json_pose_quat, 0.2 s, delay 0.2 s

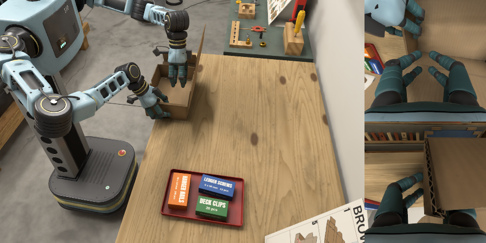R 499 -104 875, 51 8 -86, -6 100 6, 8, tips 18 -11 130, 19 14 129, -19 12 130, -19 -10 130. L 543 -30 975, 6 -28 -96, -1 96 -29, 12, tips 18 14 131, 19 -14 131, -19 -14 131, -19 14 131. Base. Camera 735 -869 1675, -15 67 -73, 98 19 -2
{"right": {"position": [0.499, -0.104, 0.875], "rotation": [0.266, -0.021, 0.963, 0.038], "gripper": 0.008, "thumb": [0.018, -0.011, 0.130], "index": [0.019, 0.014, 0.129], "middle": [-0.019, 0.012, 0.130], "ring": [-0.019, -0.010, 0.130]}, "left": {"position": [0.543, -0.030, 0.975], "rotation": [0.029, -0.008, 0.989, -0.144], "gripper": 0.012, "thumb": [0.018, 0.014, 0.131], "index": [0.019, -0.014, 0.131], "middle": [-0.019, -0.014, 0.131], "ring": [-0.019, 0.014, 0.131]}, "base": [0.000, 0.000, 0.000]}

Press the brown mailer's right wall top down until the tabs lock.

{"right": {"position": [0.499, -0.104, 0.874], "rotation": [0.266, -0.021, 0.963, 0.037], "gripper": 0.007, "thumb": [0.018, -0.010, 0.129], "index": [0.019, 0.013, 0.129], "middle": [-0.019, 0.007, 0.128], "ring": [-0.019, -0.007, 0.128]}, "left": {"position": [0.544, -0.079, 0.935], "rotation": [0.036, -0.009, 0.989, -0.145], "gripper": 0.013, "thumb": [0.018, 0.015, 0.131], "index": [0.019, -0.015, 0.131], "ring": [-0.019, 0.015, 0.131]}}
